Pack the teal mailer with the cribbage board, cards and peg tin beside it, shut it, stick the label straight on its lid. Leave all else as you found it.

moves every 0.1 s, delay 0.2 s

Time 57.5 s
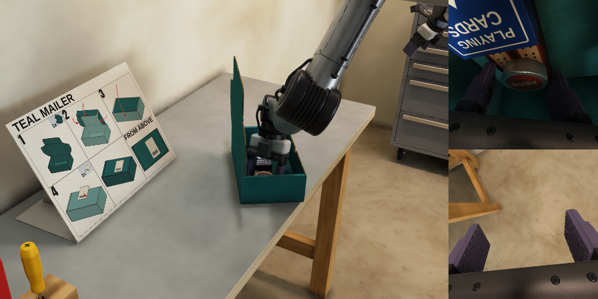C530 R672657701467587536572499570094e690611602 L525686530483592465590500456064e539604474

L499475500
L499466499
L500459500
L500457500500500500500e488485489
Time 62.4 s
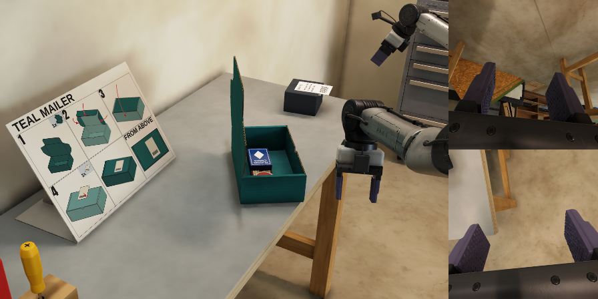C530 R632656679458587525548498588094e694627598 L572666483494592462599500485064e598603425

R450485481e441514484
R451485482e447509488
R452484483e457505494
R453485483e463503497
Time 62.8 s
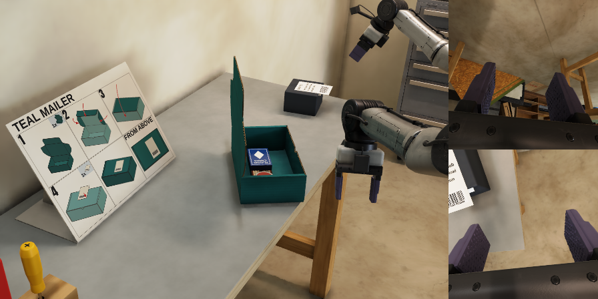C530 R611650671458587524548499588094e675632594 L572666483494592462599500485064e598603425

R452485482e464501498
R452485482e463500498
R453485483e464498498
R458486484e467497498
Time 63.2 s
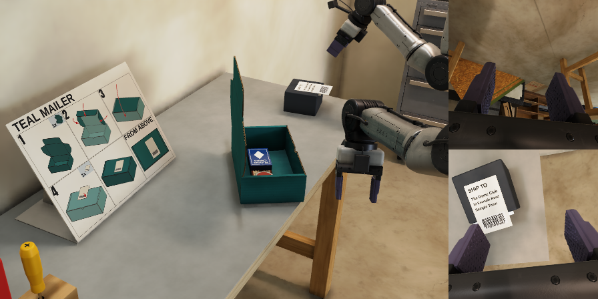C530 R591643664458587525548498588094e658634592 L572666483494592462599500485064e598603425

R468490488e476497499
R480494492
R491497497
hold
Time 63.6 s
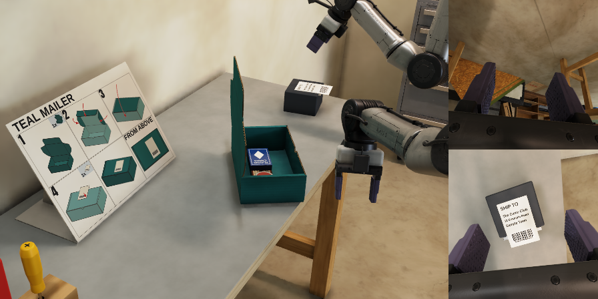C530 R575638658458587525548498588094e644633592 L572666483494592462599500485064e598603425

hold
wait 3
R499500499500499500500
R497500498500497500500
R494500497501495500500
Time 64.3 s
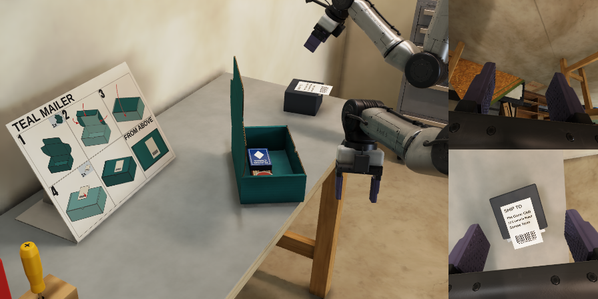C530 R573638657458587524548499588094e642633591 L572666483494592462599500485064e598603425

R490499496502492500500e496499502
R486499494502489500500e493499502
R482499492502486500500e492499504
R480498491503483500500e492499505
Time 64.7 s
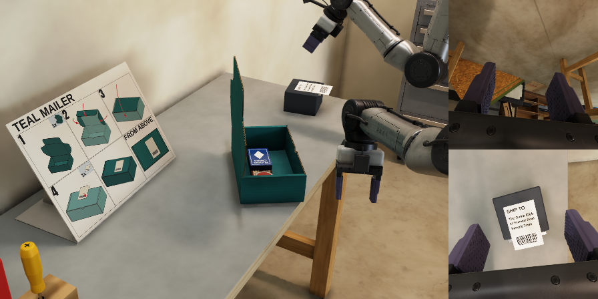C530 R571637656456587523541497591094e642632592 L572667483494592462599500485064e598603425

R478497489504481500500e491498506
R475497487505479501500e490498507
R472496485505476501500e489498508
R471496483506473501500e487497509
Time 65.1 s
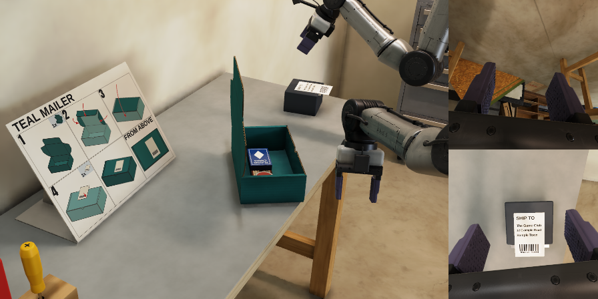C530 R562637652452586515518493598094e638632594 L572666483494592462599500485064e598603425

R470495481507471502500e487497509
R469494479508469503500e486497509
R469493478509468503500e485496510
R469493476510466504500e485495511
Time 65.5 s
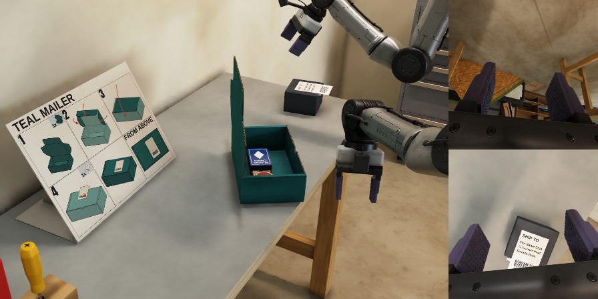C530 R550635645447585503479484596094e633631598 L572667483494592462599500485064e598603425

R469493475511464505500e484494511
R470493474512463506500e483494512
R471492473512462507500e483493512
R473492472512462508500e482492512
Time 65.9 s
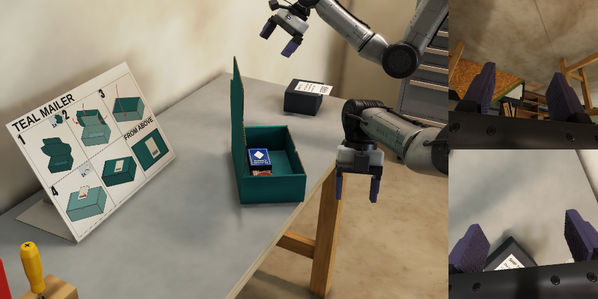C530 R536632635445582488437468571094e626629603 L572666483494592462599500485064e598603425

R475492472513461509500e482491513
R477493473513460509500e482490513
R479494474513460510500e482489513
R481494475512461511500e482489514
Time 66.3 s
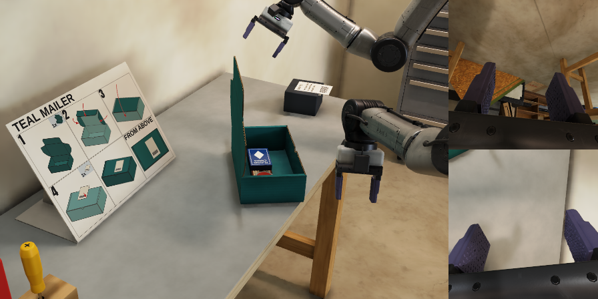C530 R525629623447580472415451519094e618625608 L572667483494592462599500485064e598603425

R483495475512460512500e482488514
R485495478512460512500e482487514
R487496480511461513500e483486513
R489497482510462513500
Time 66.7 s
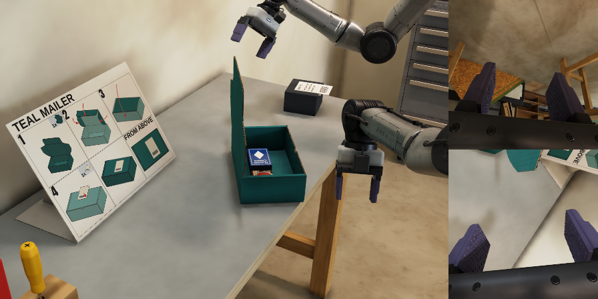C530 R516627612456579458430440460094e610620614 L572667483494592462599500485064e598603425

R491498485509463513500
R492498487508464513500
R494499490508465513500
R495499492507466514500
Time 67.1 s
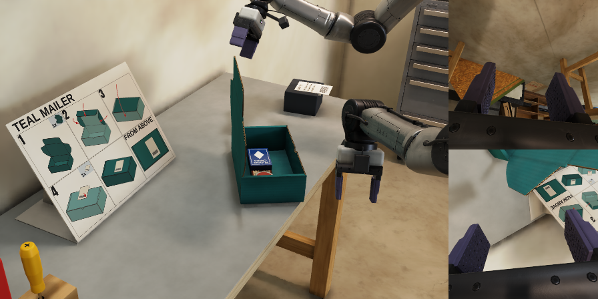C530 R511625604468579448476440423094e603614620 L572667483494592462599500485064e598603425

R496500495505467513500
R496500498504469512500e487484513
R497499500504471512500e489484514
R498499503503472512500
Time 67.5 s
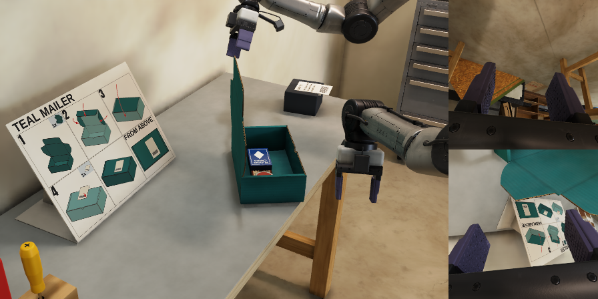C530 R509625601479580444523448418094e597608624 L572667483494592462599500485064e598603425

R498500503502474512500e490486510
R498500504501476511500
R498499507501478510500e492486510
R498499507500479510500e493486510
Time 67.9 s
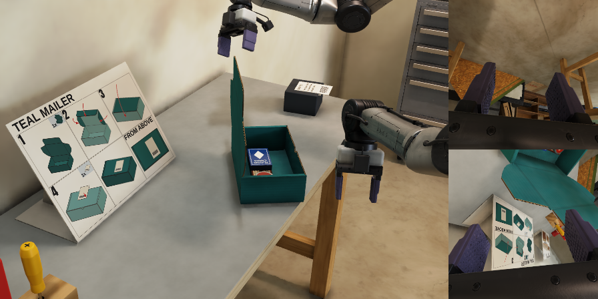C530 R508625601490580441564460435094e593601629 L572667483494592462599500485064e598603425

R499499508500481510500e494487509
R499499508500483509500e495488508
R499498508500485508500e495489507
R499498508500487507500e495490506
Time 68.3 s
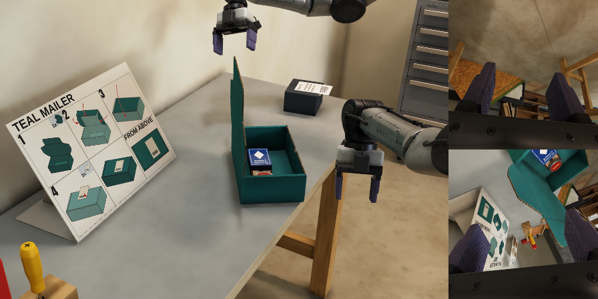C530 R507625604498579439589474462094e589596633 L572666483494592462599500485064e598603425

R499498508499488506500e496491505
R499499507499490506500e496492505
R500499506499491505500e498494504
R500499506500493504500e498495503
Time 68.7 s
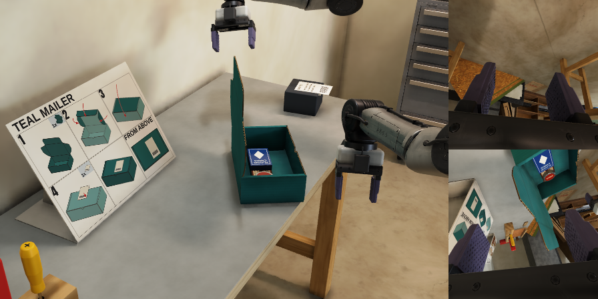C530 R507624607501579439596483479094e587591636 L572666483494592462599500485064e598603425

R499499505500495503500e498496503
R499499503500496502500 L500500500
R500500502
R500499500500499501500
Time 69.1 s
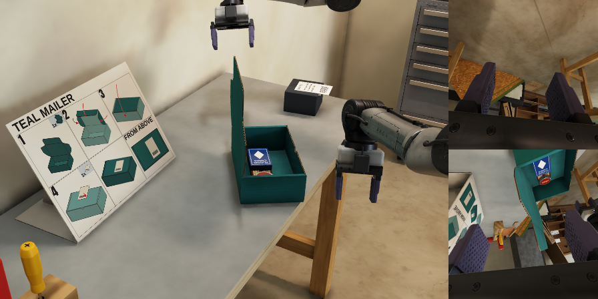C530 R506624610503579438599490493094e586589638 L572667483494592462599500485064e598603425

hold
R500500500
hold
R500501500500500500460 L500500500500500500472
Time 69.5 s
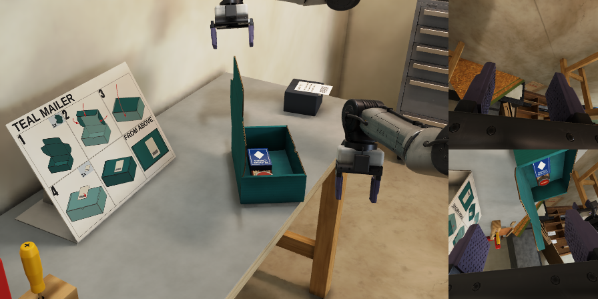C530 R506623610504579438600491495094e586588638 L572667483494592462599500485064e598604425

R500503496499499500460 L497498500502500500500
R499506489499498501460 L492496500504499500500
R498513478499495504500 L484492498508498500500
R497519469499493506460 L475488498512498499500
R498519470499493505460 L469484498515497499500
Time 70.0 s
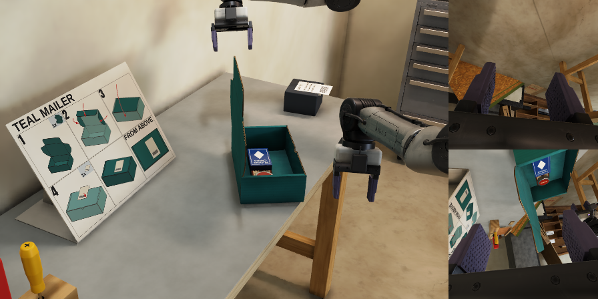C530 R506625607504578438600493497084e586589637 L570665483495594466599500486060e598602424

R498513478499495504465 L466483499517497500500
R499506490 L466483500517497500500
R500503496 L466482500517497499500
L465481502518497499500
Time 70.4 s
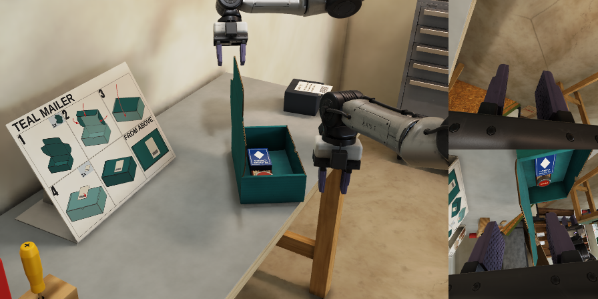C530 R505632596504577437600500506048e585592630 L556659482496599487599502490036e596595418

L466481504518497500500
L467482506517497500500
L467481509517496499500
L467481511518496499500
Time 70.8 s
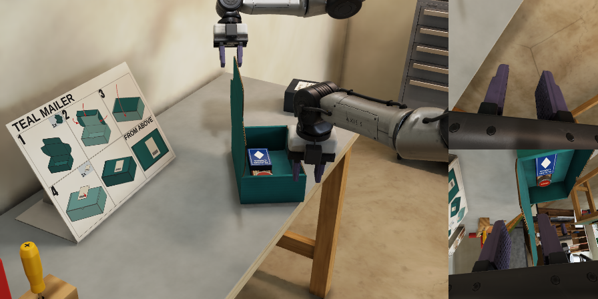C530 R505633596504577437600500506036e585592629 L542651483497599513600503495036e593589415

L467480513518497500500
L467480514517497500500
L468480516517497499500
L469481516517497499500
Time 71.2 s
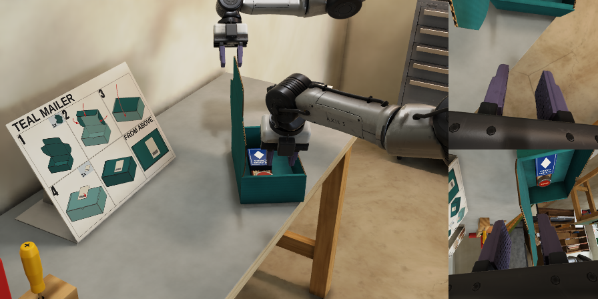C530 R505633596504577437600500506036e585592629 L528642488497593538600503501036e590588416

L471482515516497500500
L477485511512497500500
L485490508508498500500
L492495504
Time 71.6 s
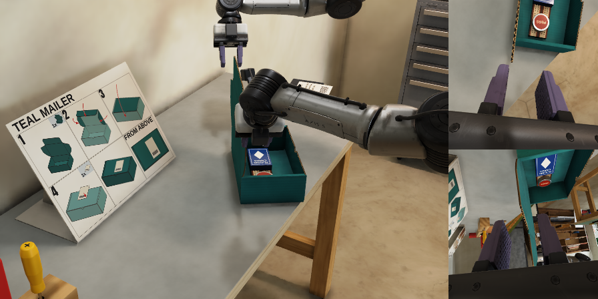C530 R505633596504577437600500506036e585592629 L516635494496582557600501505036e585592422

R500500500 L498499502501500500500
L500500500
hold
hold
R500504496 L500505503
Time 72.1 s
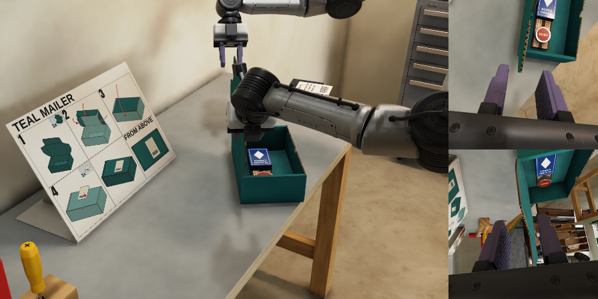C530 R505633596504577437600500506036e585592629 L512632496496578563600500507036e583593425

R500511490500499500500 L500513509
R501518485 L500519514
R501521482 L499521517
R501521482 L499520516
R501520483 L499519516
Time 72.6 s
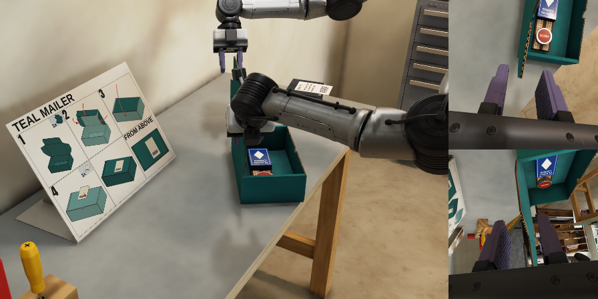C530 R505636593505577437600500507036e584593626 L512636499496578563600500507036e583596427

R501516487 L499516513
R501511492 L499510508
R500505496 L499505504
hold
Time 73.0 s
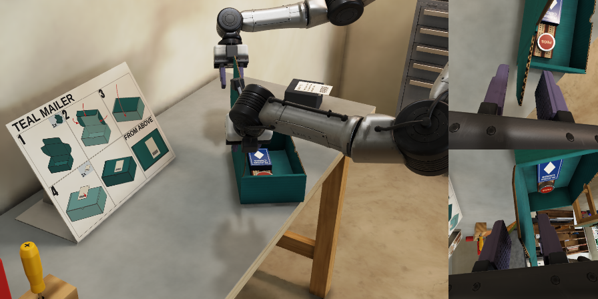C530 R506645585505577437600500507036e583595620 L511645506496578563600500507036e582600433

hold
R500500500500500500464 L500499500500499500464
R500500500
hold
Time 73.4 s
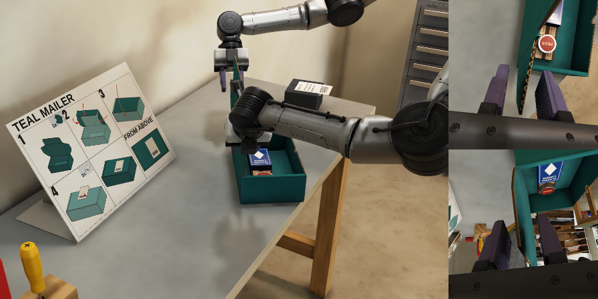C530 R506646584505577437600500507036e583595619 L511647507496578563600500507036e581601434

hold
hold
hold
hold
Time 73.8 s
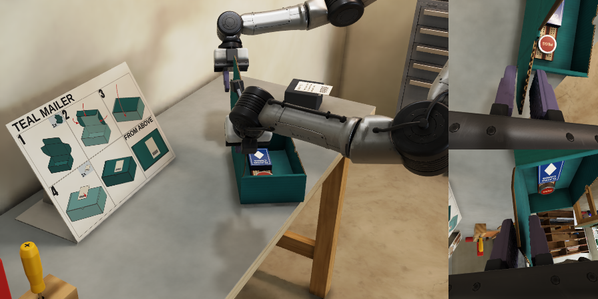C530 R506647584505577437600500507017e583595619 L511646507495578562600500508021e581601434

hold
hold
hold
R501500500500503500500 L501500500500498500500
R502500500500506500500 L502500500500495500500
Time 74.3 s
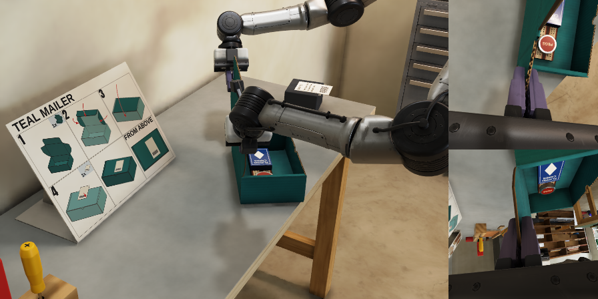C530 R506646584505577437600500507002e583595619 L511646507495578562600500508002e581601434

R504500500500510501500 L504501500500490501500
R505500500500514501500 L506501500500485501500
R507500500500517501500 L507501501500483501500
R507501500500518501500 L508501502500482501500
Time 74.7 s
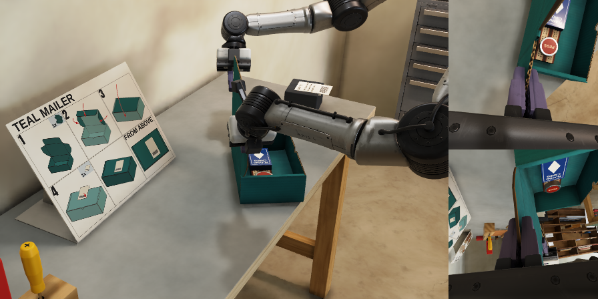C530 R506646584499577437600500499002e587599622 L512646507490578562599501515002e584601433

R507501499500519501500 L508501502500481501500
R507501499500519501500e524516510 L507501502501481501500
R507501498499519501500 L507501503501482502500
R507501498499519501500 L507501504501482502500
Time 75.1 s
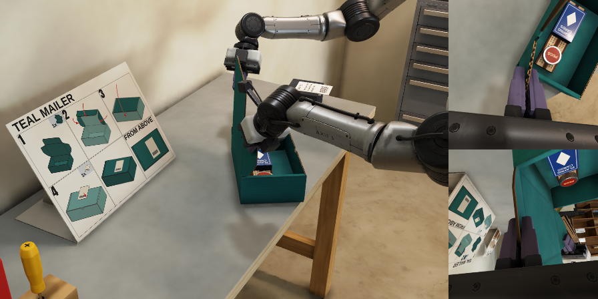C530 R510647584478577440595503469002e598608627 L515647508470577556590503544002e590603429

R507501498499519501500 L507502504501481502500
R507501498499518501500 L506502505501481502500
R507501497499518502500 L506502505501482502500
R507501497499518502500 L505502505501483502500
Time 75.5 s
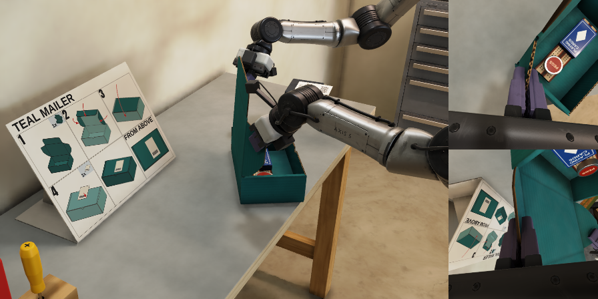C530 R513647583460575447583504444002e608615629 L518647509453575546574505567002e598609431

R506501496499518502500 L506502505502482503500
R506502496498518502500 L506502505502482503500
R506502495498518502500 L505502506502482503500
R507502495498518502500 L505502506502482504500
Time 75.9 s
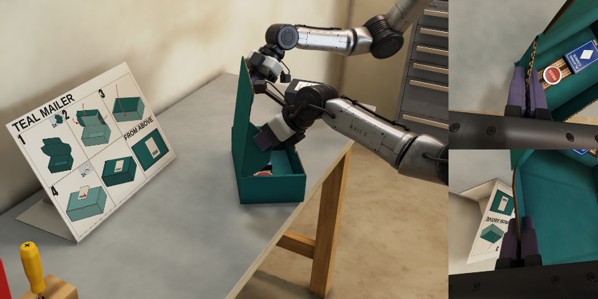C530 R515647581445572458565506424002e617621626 L521647511440572533553506584002e607618439

R506502495497517503500 L505503506502483504500
R507503495497517504500 L506503506503483505500
R507503494497517504500 L506504506503483506500
R507504495496517505500 L507504506503483506500
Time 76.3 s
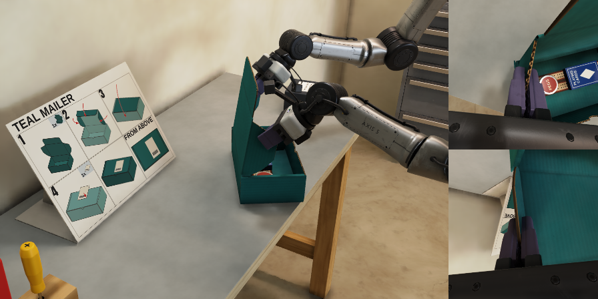C530 R518648580433568471545506411002e626627617 L523648513430569519532506595002e617627452

R507504495495516506500 L507504506503484507500
R508505495495515507500 L507505506504485508500
R509506495495515508500 L507507505504485510500
R510507496495513510500 L509508505504487512500e527503530
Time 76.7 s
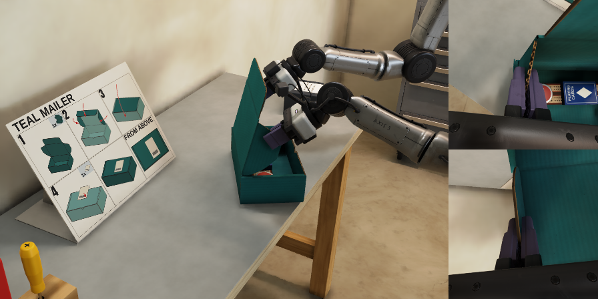C530 R521649578420559487518503402002e636631604 L526649516420560501504503600002e628632467

R511510498495508513500 L511510503502491515500e528500521
R512512499497504516500 L512512502500496517500
R513513500498502517500 L512514501499498518500
R513514500498500517500 L512514501499499518500
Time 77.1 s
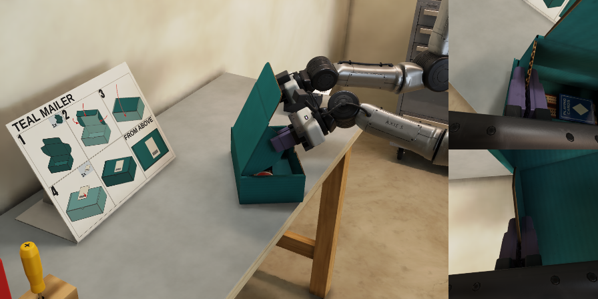C530 R524652576411546497502498400002e646633590 L529652517412546490488498599002e639634480

R511514501499499517500 L511515500498501517500
R509514501500498515500 L509514500497503515500
R506510501501498511500 L506511499497503511500
R504507500501498506526 L503507500497502506500
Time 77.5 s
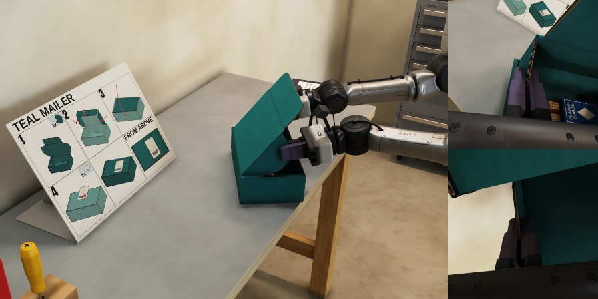C530 R530658577402517496503497400002e655633584 L534659518402518489489497599002e649633484

L501503501499501503500
R501501500 L501502501
R501501500500500499500 L500501501
hold
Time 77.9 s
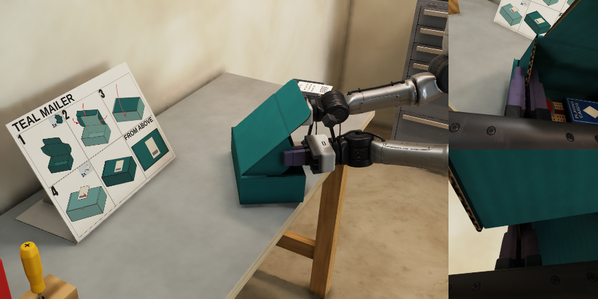C530 R531661577400508494506499400002e655633583 L535661518401508492492499600002e647633479

hold
L500500501500500499500
hold
hold
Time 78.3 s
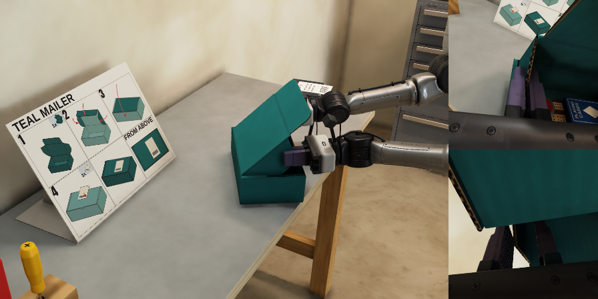C530 R531661577401509494506498400028e655633583 L536661518401508492492498600002e646633479

hold
hold
hold
R499500501
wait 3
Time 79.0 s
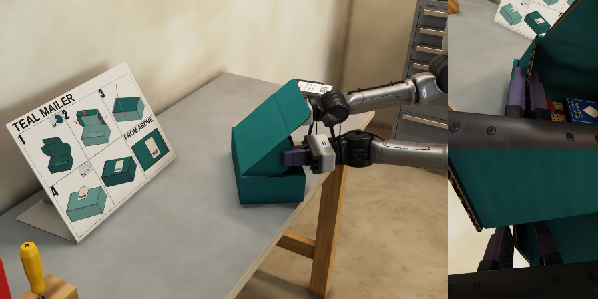C530 R531661577401509494506498400028e655633583 L535661518401508492491499600002e647633479

hold
R508499501
R516498502
R524498502
R528496501501499498500
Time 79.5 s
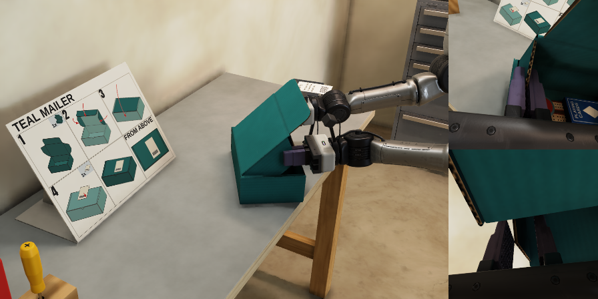C530 R533660577401509494506498400028e656633584 L535661518401509492491499600002e647633479

R526493500503496494500
R520489497505493491500
R515485496506491489500
R513485494506490487500
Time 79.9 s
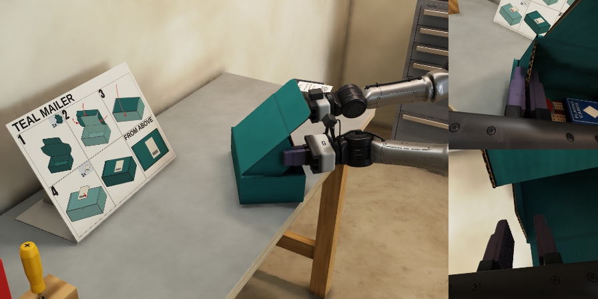C530 R544658577402515491509501400028e668633588 L535661518401508492492499600002e647633479

R513484494507489486500
R513484494507489485500
R513484495507489485500
R513485495507489485500 L500501500
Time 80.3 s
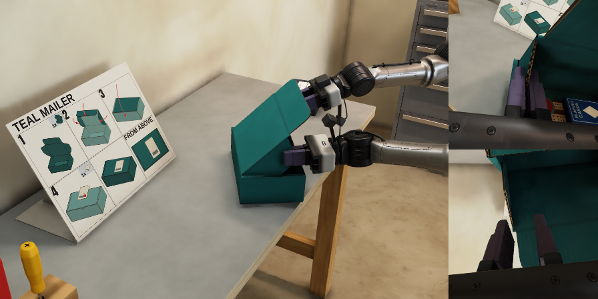C530 R549652575407532481522506403028e669633610 L535661518401508492492499600002e647633479

R513484495507488486500
R513484494507488486500
R513484495507489485500
R513483495507489485500
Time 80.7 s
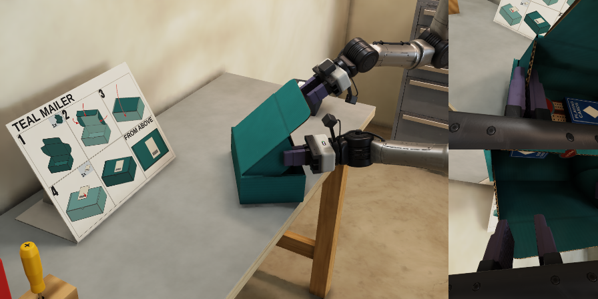C530 R556645572423556470542510410028e661630629 L535661518401508492492499600002e647633479

R511483494508489486500
R507483493508490486540
R500483490509491487540
R492483488511493488540
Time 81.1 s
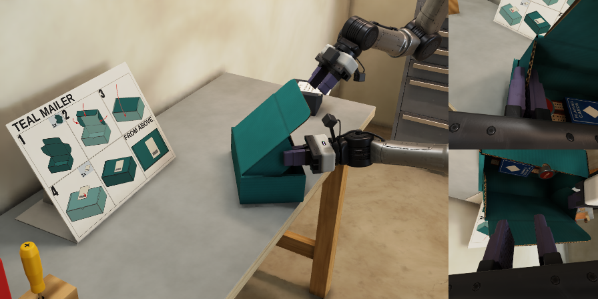C530 R562638570442574467557509418028e650626637 L535661518401508492492499600002e647633479

R482484485514494489540
R473484483515495490540
R467483481516496492537
R465485480517497493500
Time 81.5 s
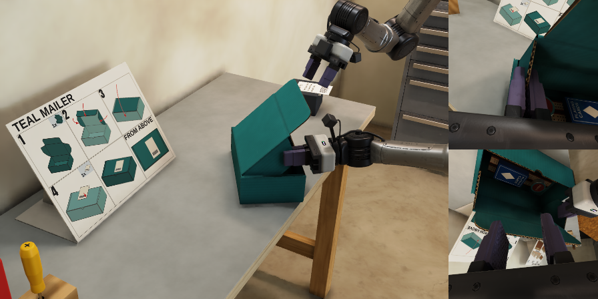C530 R557631565459588477567512426047e630624632 L535661518401508492492499600002e647633479

R470491483514498494500
R477498489509498496500
R486506495505499498500
R493510498
